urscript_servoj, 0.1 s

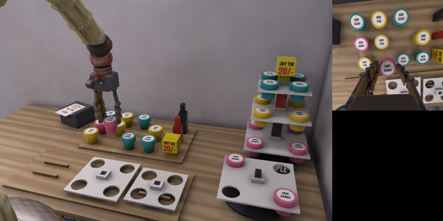R joints -14 22 30 81 0 46 9, 636 150 135, 1 0 -100, 9 -100 0, 56. Torso joints 259. Base. Camera -122 -487 618, 80 42 -43, 45 -89 -4
servoj([-0.2414, 0.3885, 0.5254, 1.4153, -0.0046, 0.7996, 0.1504])
rq_move(146)
set_torso([0.259])
set_base([0.000, 0.000, 0.0000])

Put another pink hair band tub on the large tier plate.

servoj([-0.1708, 0.3535, 0.5155, 1.4350, -0.0029, 0.8301, 0.0791])
rq_move(153)
set_base([0.000, 0.000, 0.0002])
